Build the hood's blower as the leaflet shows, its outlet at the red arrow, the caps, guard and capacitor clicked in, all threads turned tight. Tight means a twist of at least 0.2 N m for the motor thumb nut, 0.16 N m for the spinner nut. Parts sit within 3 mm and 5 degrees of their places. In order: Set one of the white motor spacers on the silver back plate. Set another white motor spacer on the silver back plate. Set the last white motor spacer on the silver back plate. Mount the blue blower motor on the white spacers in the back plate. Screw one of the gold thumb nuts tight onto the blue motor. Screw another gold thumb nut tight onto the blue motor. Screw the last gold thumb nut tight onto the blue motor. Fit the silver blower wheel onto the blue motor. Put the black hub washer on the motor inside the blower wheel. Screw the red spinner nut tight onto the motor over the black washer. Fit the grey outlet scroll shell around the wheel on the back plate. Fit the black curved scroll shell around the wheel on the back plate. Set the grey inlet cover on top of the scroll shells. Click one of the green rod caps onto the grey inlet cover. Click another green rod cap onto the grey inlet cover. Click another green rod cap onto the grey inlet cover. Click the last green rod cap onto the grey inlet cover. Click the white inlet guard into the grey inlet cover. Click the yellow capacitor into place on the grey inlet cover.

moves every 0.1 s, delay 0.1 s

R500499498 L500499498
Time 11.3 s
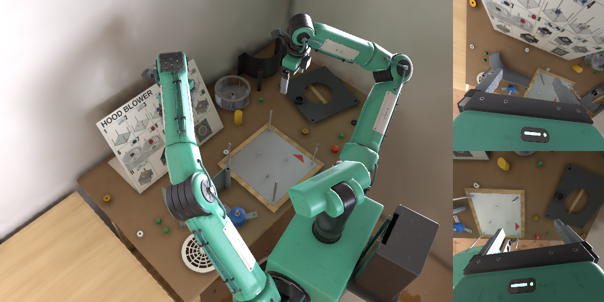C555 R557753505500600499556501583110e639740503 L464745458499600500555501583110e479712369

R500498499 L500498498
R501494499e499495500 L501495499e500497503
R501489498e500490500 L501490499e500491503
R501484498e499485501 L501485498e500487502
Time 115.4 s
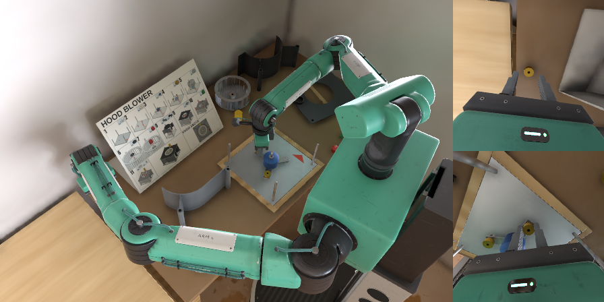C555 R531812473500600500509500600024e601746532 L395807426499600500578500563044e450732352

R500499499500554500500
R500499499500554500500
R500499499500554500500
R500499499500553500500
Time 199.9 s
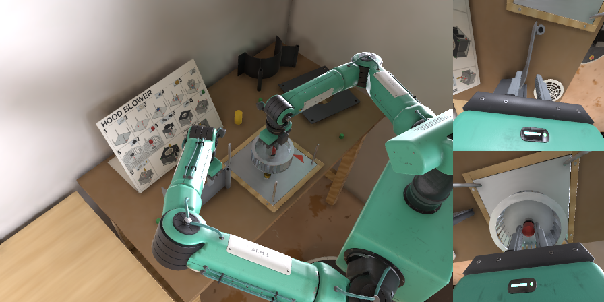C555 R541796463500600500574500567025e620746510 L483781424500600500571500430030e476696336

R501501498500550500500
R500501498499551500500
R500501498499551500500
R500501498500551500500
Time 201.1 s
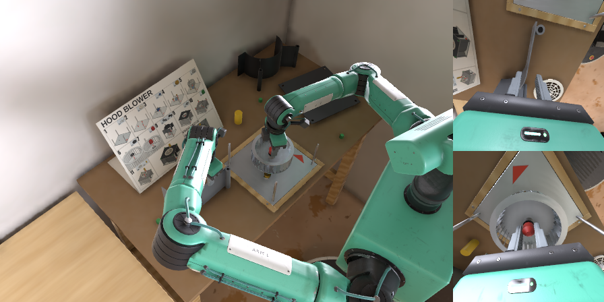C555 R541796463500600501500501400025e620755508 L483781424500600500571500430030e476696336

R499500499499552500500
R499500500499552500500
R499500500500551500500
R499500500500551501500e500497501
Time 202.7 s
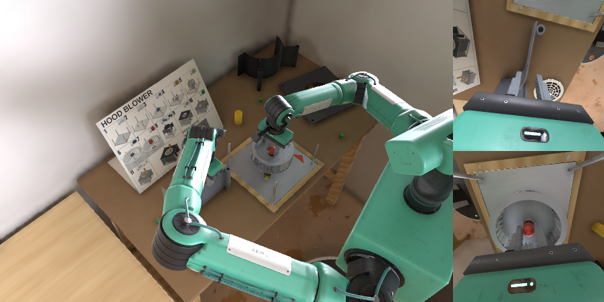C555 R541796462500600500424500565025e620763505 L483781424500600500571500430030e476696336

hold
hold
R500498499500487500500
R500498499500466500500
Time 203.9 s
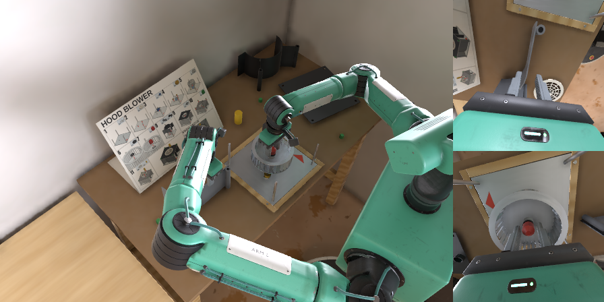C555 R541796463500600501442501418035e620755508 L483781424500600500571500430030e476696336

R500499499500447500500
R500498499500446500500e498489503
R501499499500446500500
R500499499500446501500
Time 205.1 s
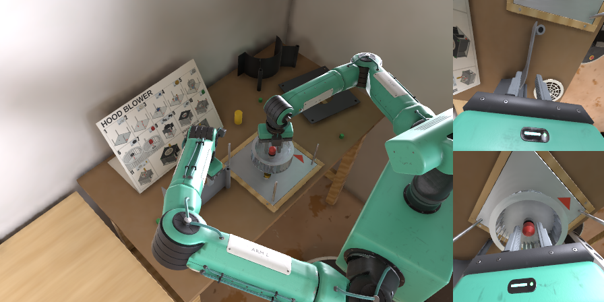C555 R541796463500600500599499517035e620746510 L483781424500600500571500430030e476696336

R500499499500447501500e498492501
R500499499500446501500
R501499499501446500500
R501499499501446500500
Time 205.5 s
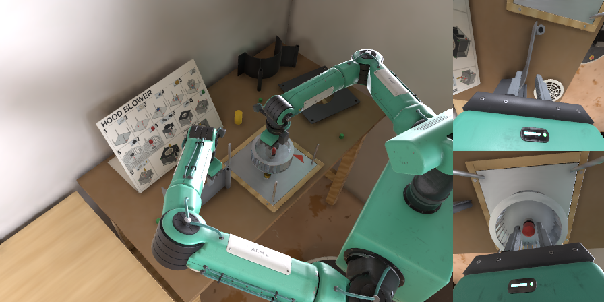C555 R541796463500600500547500588035e620742511 L483781424500600500571500430030e476696336

R500499499500446500500
R500499499500447500500
R501499499500459500465
R501499498500480500500
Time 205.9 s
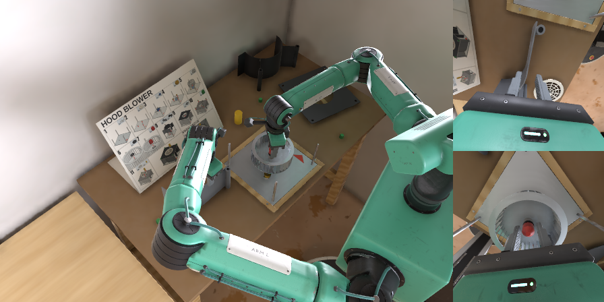C555 R541796463500600500474500597031e619741511 L483781424500600500571500430030e476696336

hold
R500499499
R500499499500512500500
R500499499500533500500
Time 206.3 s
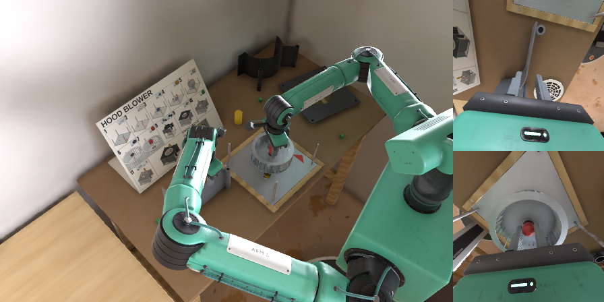C555 R541796463500600500477500597025e619741511 L483781424500600500571500430030e476696336

R500499499500548500500
R500499499500552500500e498502499
R500499499500552500500
R500499499500553500500
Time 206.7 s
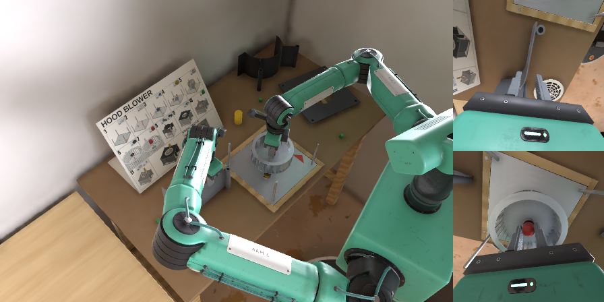C555 R541796463500600500541500591025e620742511 L483781424500600500571500430030e476696336

R500499499500553500500
R500498499500552499500
R500498499500552499500
R500498499500553500500
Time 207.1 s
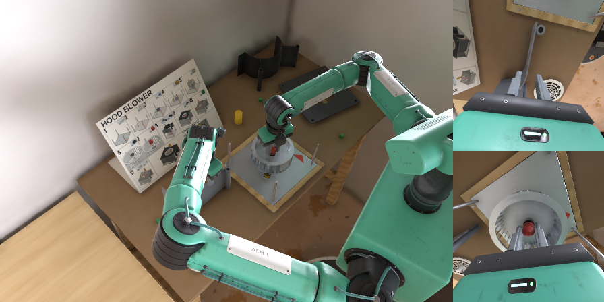C555 R541796463500600500594500534025e620744511 L483781424500600500571500430030e476696336

R500498499500553500500
R500498499500552500500
R500498499500552500500
R500498499500553500500e499504499
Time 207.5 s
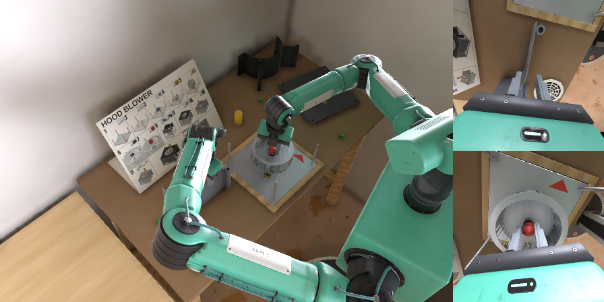C555 R541797463500600501590500457025e620748510 L483781424500600500571500430030e476696336

R500498499500553500500
R500498499500552500500
R500498499500552500500
R500498499499553500500
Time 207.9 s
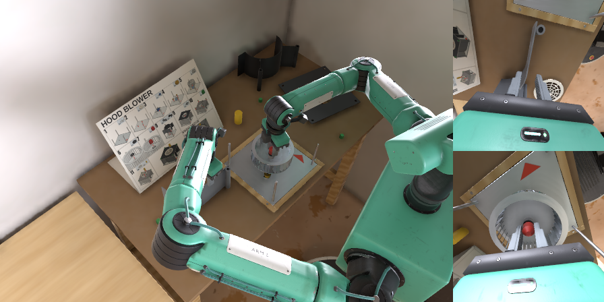C555 R541797463500600501532501405025e620750509 L483781424500600500571500430030e476696336

R500498499499553500500
R500498499500552500500
R500498499500552500500
R500498499500553500500
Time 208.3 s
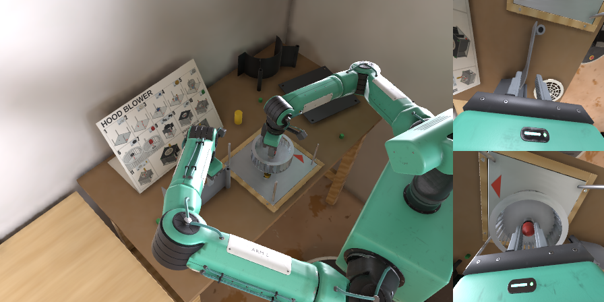C555 R541797463501600501454501411025e620753508 L483781424500600500571500430030e476696336

R500498499500553500500e499505498
R500498499500552500500
R500498499500552500500
R500498499500553500500
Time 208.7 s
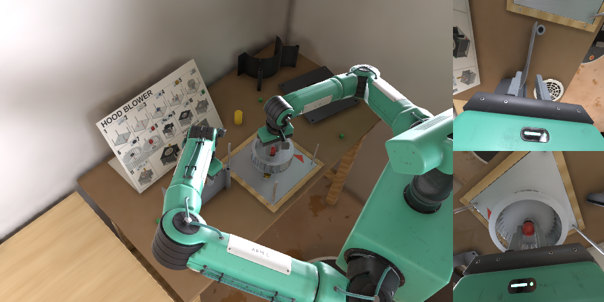C555 R541797463501600501404501471025e620756507 L483781424500600500571500430030e476696336

R500498499500553500500
R500498499500552500500
R500498499500541500500
R500498499500520500500
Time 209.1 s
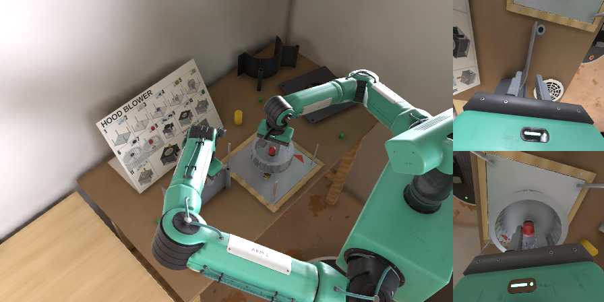C555 R541797463500600501411500546025e620761506 L483781424500600500571500430030e476696336

hold
hold
R500498499500500500510
hold
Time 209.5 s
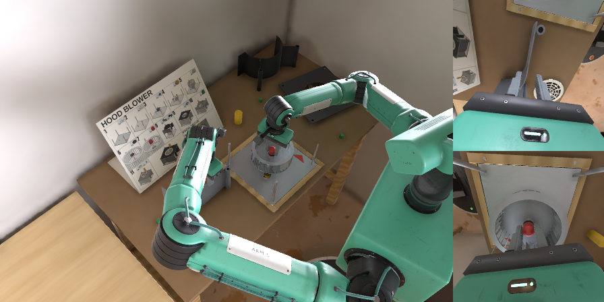C555 R541797463501600501417500555025e620762505 L483781424500600500571500430030e476696336

R501498499
hold
R501499499500496500500
R501499499500477500500
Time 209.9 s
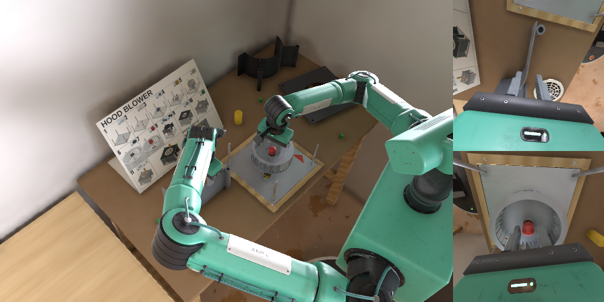C555 R541796463500600500415500553035e620762505 L483781424500600500571500430030e476696336

R500499499500457500500
R500499499500449500500
R501500499500448500500
R501499499500448501500
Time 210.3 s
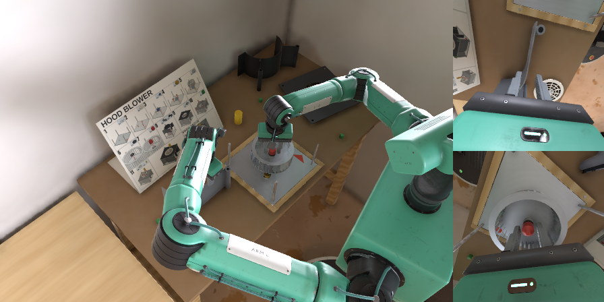C555 R541796463501600500401501485035e620758507 L483781424500600500571500430030e476696336

R501499499500447501500
R500499499500447500500
R500499499500447500500
R500499499500447500500e499489504
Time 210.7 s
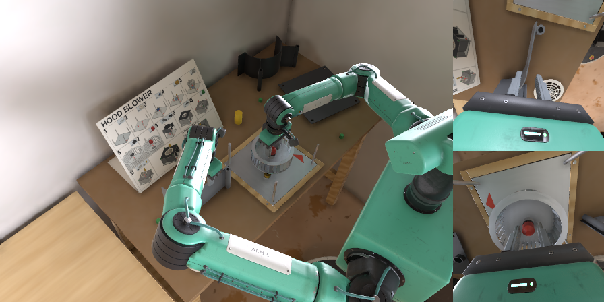C555 R541796463501600500434501425035e620756508 L483781424500600500571500430030e476696336

R501499499500448501500
R501499499500448501500
R501499499500447500500
R501499499501447500500
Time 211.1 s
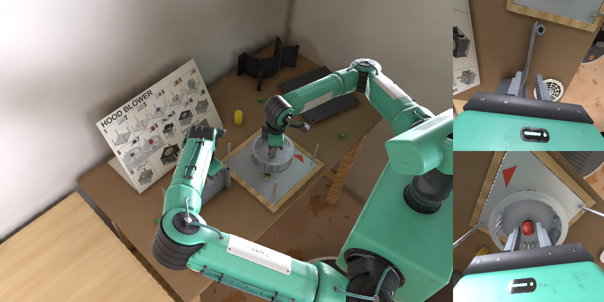C555 R541797463500600500508500400035e620751509 L483781424500600500571500430030e476696336

R500499499500448500500
R500499499500448500500
R500499499500448501500
R501499499500447500500
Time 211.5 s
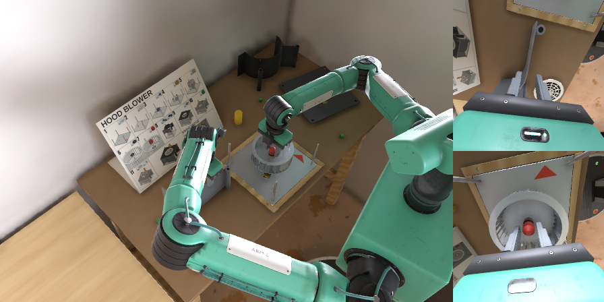C555 R541797463500600500577500437035e620749510 L483781424500600500571500430030e476696336

R501499499500447500500
R500499499500448500500
R501499499500448500500e497491501
R501499499500447500500
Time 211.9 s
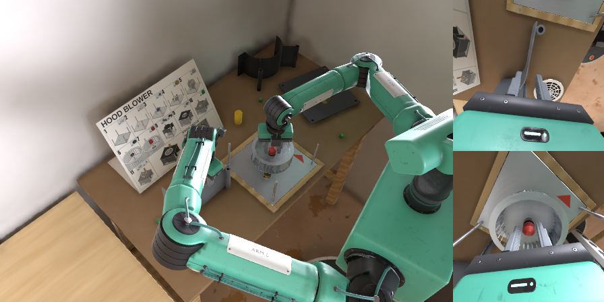C555 R541797463500600500598500521035e620745510 L483781424500600500571500430030e476696336

R500499499500447500500
R500499499500447500500
R500499499500447501500
R501499499500448501500
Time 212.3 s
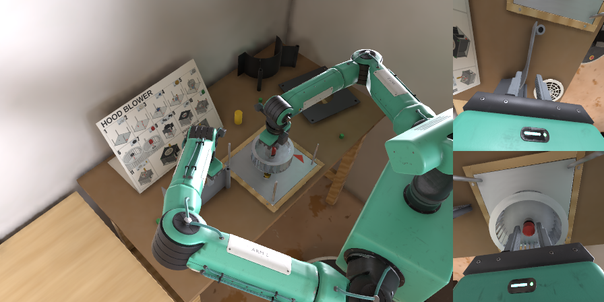C555 R541797463500600500553500585035e620743511 L483781424500600500571500430030e476696336

R501499499501448500500
R500499499501447500500
R500499499500451500465
R501499499500470500500
